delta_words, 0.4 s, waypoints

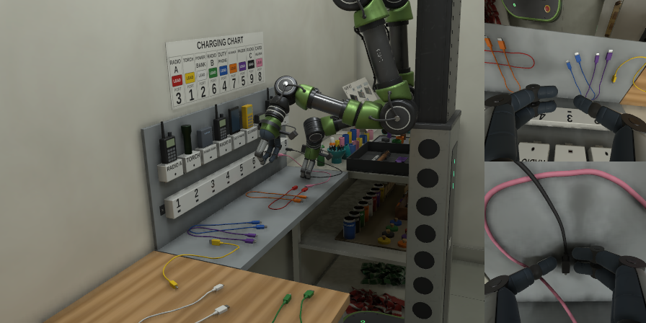R 230 644 1978, -21 98 7, -36 -1 -93, 21, tips 0 -20 129, 12 18 130, -12 18 131. L 46 439 1519, -20 97 11, -48 0 -88, 21, tips 0 20 130, 12 -18 131, -12 -19 130. Base. Camera 646, -2 27 96, 100 6 0

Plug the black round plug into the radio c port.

R right 1 down 3 near 1 tipaway 0 close 11t500506500i500495501m500492500 L right 0 close 1t500500500i500500500m500500500
